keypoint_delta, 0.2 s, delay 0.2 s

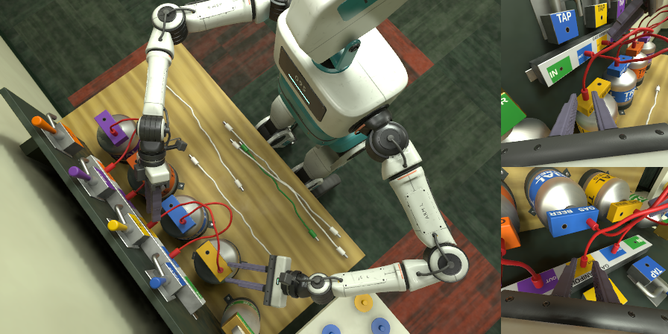R -272 1063 122, -11 68 -72, 51 -59 -63, 32. L -53 1113 -42, -89 44 13, 15 0 99, 32. Base. Camera 1354, 0 97 23, 100 0 0

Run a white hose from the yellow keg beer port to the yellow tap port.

R524435550485508519477511510 L576464491526540500519534501 B500500500
